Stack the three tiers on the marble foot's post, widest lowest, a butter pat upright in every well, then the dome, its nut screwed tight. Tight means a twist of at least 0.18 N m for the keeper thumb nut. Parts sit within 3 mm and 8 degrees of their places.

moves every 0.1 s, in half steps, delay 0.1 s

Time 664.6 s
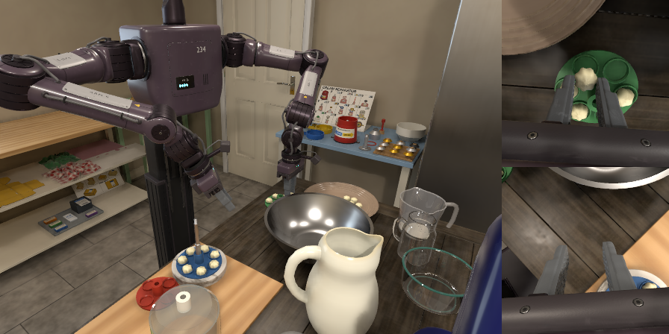C525 R487619442551585512525499403035e383531417 L535647502500600500442500419022e557543564

L501526501
L500522503
L499516501500500500510
L497508503500500500505
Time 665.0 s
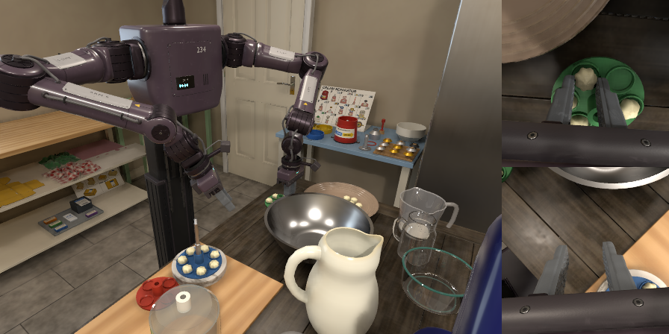C525 R487619442551585512525499403035e383531417 L535652502500600500442500419022e557545562

hold
hold
hold
hold
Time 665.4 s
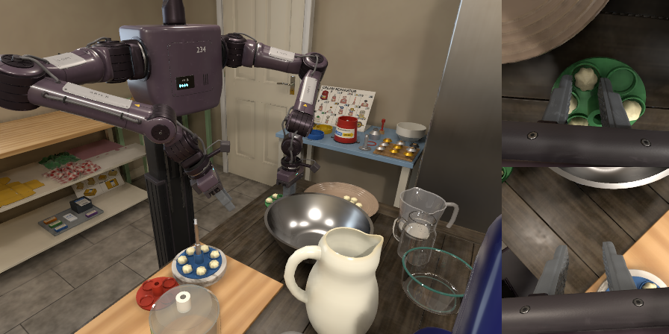C525 R487619442551585512525499403035e383531417 L535653502500600500442500419027e557545562

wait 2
L503472503500502500500
L511450502500502500503
L538456506500508500500
L568472509500514500500
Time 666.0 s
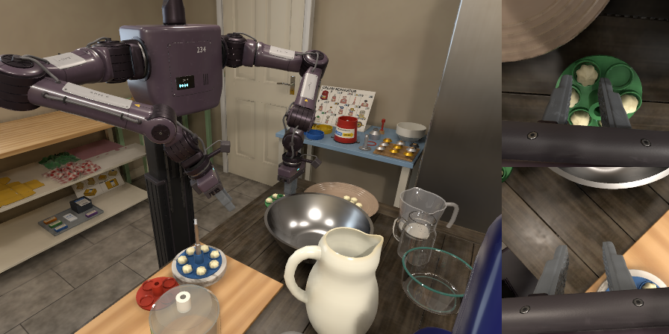C525 R487619442551585512525499403035e383531417 L536649502500600500441500419027e558543564

L594486511500518500500
L607498512500520500500
L611502511500520500500
L609502512501520499500e501488487
